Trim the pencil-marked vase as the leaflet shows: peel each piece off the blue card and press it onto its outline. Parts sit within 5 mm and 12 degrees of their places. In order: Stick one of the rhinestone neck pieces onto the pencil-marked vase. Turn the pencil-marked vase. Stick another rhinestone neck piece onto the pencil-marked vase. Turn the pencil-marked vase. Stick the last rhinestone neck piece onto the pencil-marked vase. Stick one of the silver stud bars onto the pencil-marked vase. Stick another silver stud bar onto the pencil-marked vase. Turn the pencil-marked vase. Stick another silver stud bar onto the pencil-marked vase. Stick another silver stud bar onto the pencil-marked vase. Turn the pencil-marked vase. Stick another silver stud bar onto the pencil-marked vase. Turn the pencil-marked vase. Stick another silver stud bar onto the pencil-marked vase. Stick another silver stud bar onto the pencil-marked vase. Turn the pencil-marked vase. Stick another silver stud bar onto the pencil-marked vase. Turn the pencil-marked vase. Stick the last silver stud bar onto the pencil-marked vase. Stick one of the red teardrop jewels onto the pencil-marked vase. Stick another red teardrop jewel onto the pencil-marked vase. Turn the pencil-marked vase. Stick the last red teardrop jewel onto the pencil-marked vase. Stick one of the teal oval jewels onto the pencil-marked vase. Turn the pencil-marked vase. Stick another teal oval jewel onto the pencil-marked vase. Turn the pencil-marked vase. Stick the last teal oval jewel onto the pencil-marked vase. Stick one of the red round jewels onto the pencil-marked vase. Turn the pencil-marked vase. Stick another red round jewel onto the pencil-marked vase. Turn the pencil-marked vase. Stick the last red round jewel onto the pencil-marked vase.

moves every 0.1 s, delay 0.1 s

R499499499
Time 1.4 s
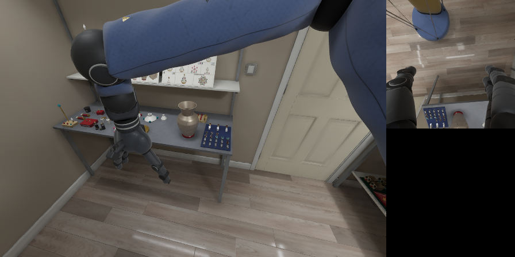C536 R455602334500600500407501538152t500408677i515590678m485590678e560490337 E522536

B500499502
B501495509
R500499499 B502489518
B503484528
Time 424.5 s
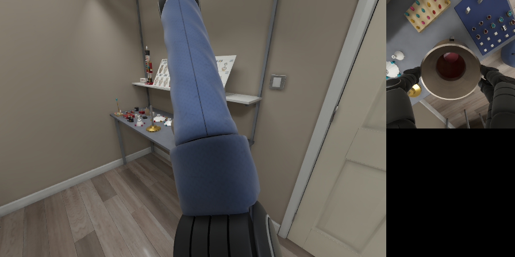C523 R479567506500600500509500400121t500425677i515569679m485568679e488461382 E428522

R501498498
hold
R501499499
hold
R501500498
hold
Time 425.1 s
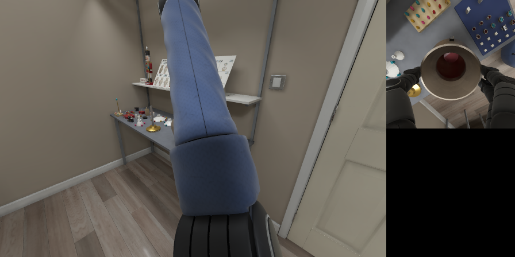C523 R479567507500600500509500400121t500426677i515569678m485569679e488462382 E428522

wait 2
Rt500508501i500494500m500494500
R501499499500501500500t500499500i500500501m500500501
Rt500499500i500501500m500501500
R501498499500500500500t500498500i500502500m500502500
R501492498500499500500t500497500i500503500m500503500
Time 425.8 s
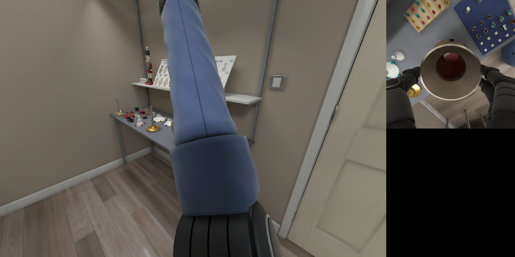C523 R479567507500600500508500400125t500423677i515571678m485571679e488462383 E428522

R501484498t500494500i500509500m500508500
R501475498i500509500m500510500
R501471498i500506500
R500479499m500503500
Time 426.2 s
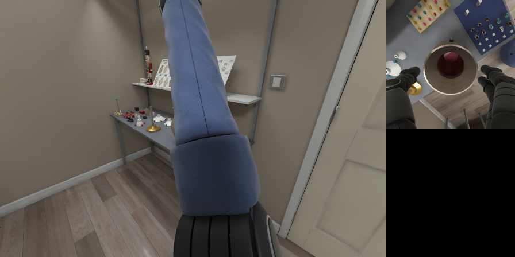C523 R479562507500600500509500400138t500418677i515579678m485578679e489460381 E428522

R500491499t500501500
Rm500499500
hold
R502497497t500504500i500497500m500497500
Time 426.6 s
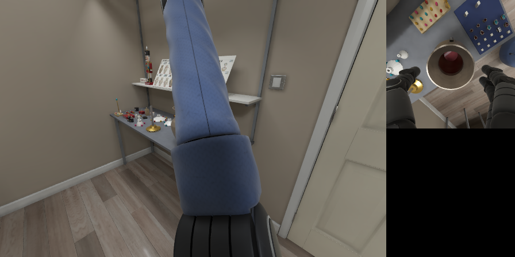C523 R479558507500600500509500400140t500418677i515581678m485581679e490460381 E428522

R510492489502499497500t500512500i500489500m500489500
R521487479504498495500i500489500
R531483467506496492500t500508500i500489500m500490500
R539484459508494489500t500504500i500489500m500490500
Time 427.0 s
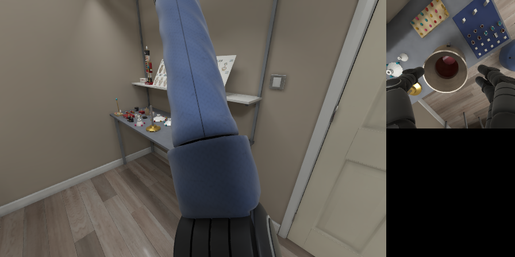C523 R483556503504600503511502401121t500428677i515572678m485572679e486456375 E428522

R543493454507492488500t500504500i500489500m500489500e444488457
R543505451506490487500t500505500i500489500m500489500e441497462
R541521451503489489500t500507500i500489500m500489500
R535534453501488491500t500508500i500489500m500489500
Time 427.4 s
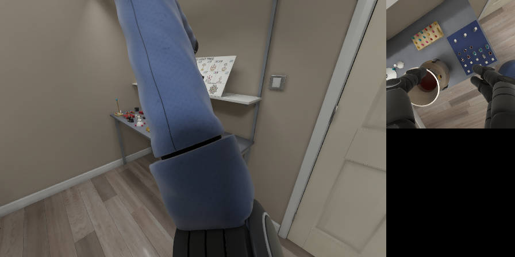C523 R500553486517597514523510403103t500434677i515559678m485560679e465448356 E428522

R528546457498487494500t500509500i500488496m500489498
R521553461496487496500t500509500i500488491m500488492
R517557465494487499500t500509500i500488485m500488487e487517516
R515559467493487502500t500509499i500489486m500488484e500514523
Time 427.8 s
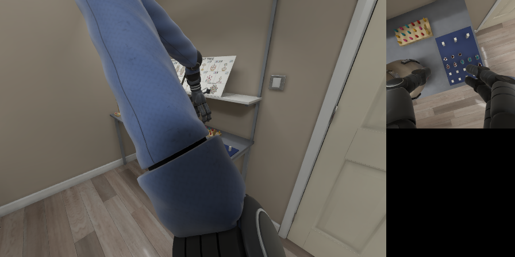C523 R513574467522596517543506410074t500445677i515541672m485542673e448453350 E428522

R514559468492487505500t500511491i500490491m500489489e509513529
R512559468492487506500t500512486i500490496m500490495e513515533
R513558468491487508500t500512484i500490499m500491499e522515537
R514556467491487509500t500510490i500493500m500489500e529515541
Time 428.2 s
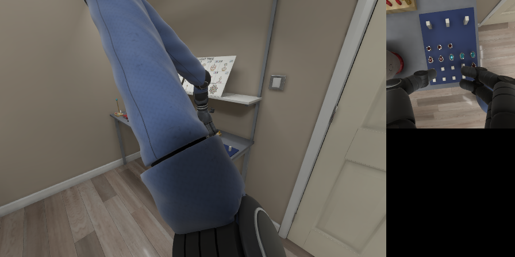C523 R517600453513599510560500420045t500460666i515528660m485529660e450458360 E428522

R514547471492489509500t500508495i500495500m500495500e530514538
R512535476493491507500t500506499i500495500m500495500e527512531
R507519485496494505500t500505500e518509520
Rt500505500i500498500
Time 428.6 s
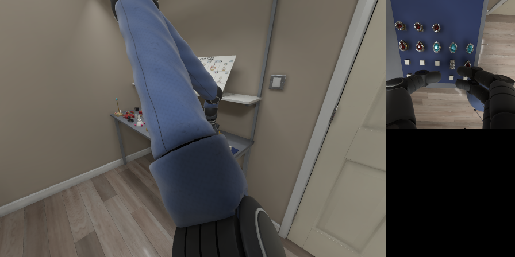C523 R522618442501600500571499430028t500470658i515521660m485521660e460463373 E428522

Rt500507500
hold
Rt500501500i500499500
Rt500501499i500498499m500498499
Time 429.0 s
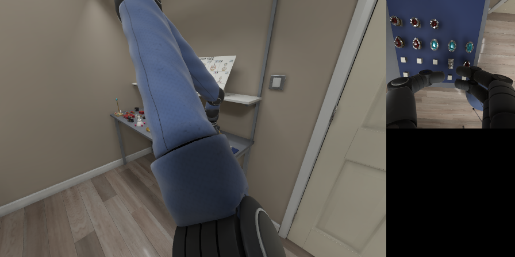C523 R522619442500600500572500431020t500477659i515520660m485519660e462463374 E428522

Rt500499500i500499500m500500499
R501499500t500502500i500501500m500501500
hold
Ri500501500
hold
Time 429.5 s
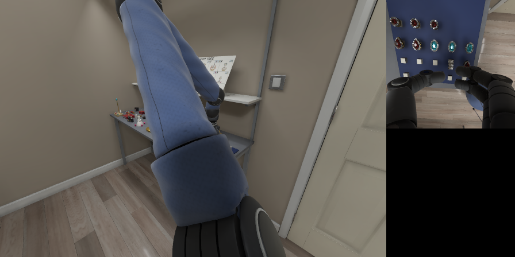C523 R522619442500600500572500430019t500478658i515519660m485519660e462464375 E428522

hold
R504508502
R507518504
R507520504
R504514502
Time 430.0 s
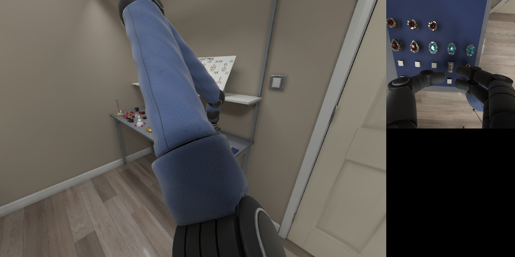C523 R524623443500600499572500430018t500479658i515520660m485520660e463466378 E428522

R501507500
R500503499
hold
R501499499
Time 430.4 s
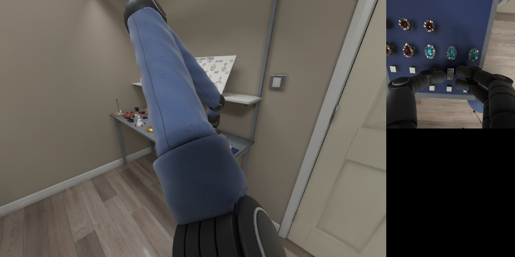C523 R524627444500600499572500430018t500479658i515520660m485520660e463469381 E428522

hold
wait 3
R500498498
hold
hold
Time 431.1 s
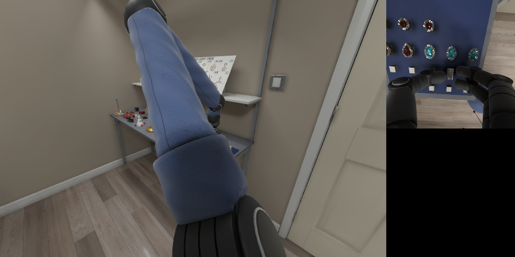C523 R524628444500600500572500430018t500479658i515520660m485520660e463469381 E428522

hold
Rt500505500i500495500m500495500
hold
Ri500495500m500495500
Rt500503500i500495500m500495500
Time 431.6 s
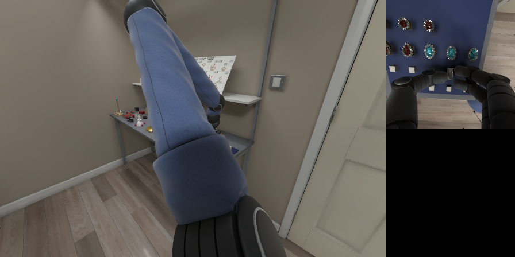C523 R524627444500600500572500430010t500483658i515516660m485516660e463469381 E428522

Rt500498500i500495500m500495500
Ri500495500m500495500
Rt500500499i500499499m500499499
Rt500504498i500498498m500498498
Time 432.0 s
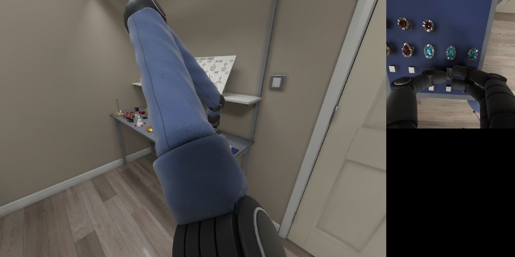C523 R524627444500600500572500430007t500482658i515512661m485512661e463469381 E428522

Rt500507498i500497498m500496498
Ri500495498m500495498
R500496499t500507497
R501493499
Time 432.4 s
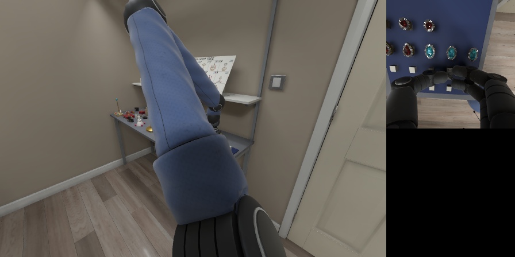C523 R524627444500600500572500430006t500483659i515512660m485512660e463469381 E428522

R499487498i500495497m500495497e503495497
R497481496e501490491
R492479499503501496500
R486482509508501488500
